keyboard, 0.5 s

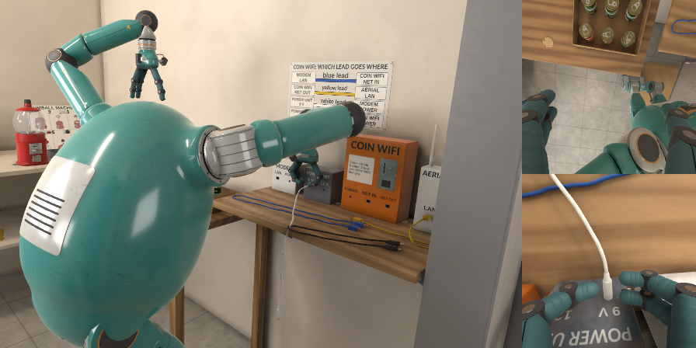R 173 331 1298, 4 99 10, -72 -4 69, 22, tips 0 -20 129, 12 19 130, -12 19 130. L -383 42 1315, 0 100 0, 79 0 -61, 126, tips 0 75 145, 12 -74 147, -12 -74 147. Base. Camera 1209, 1 22 97, 100 -4 0

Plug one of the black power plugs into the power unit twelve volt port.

R> d28 r13 s96 e17 x1
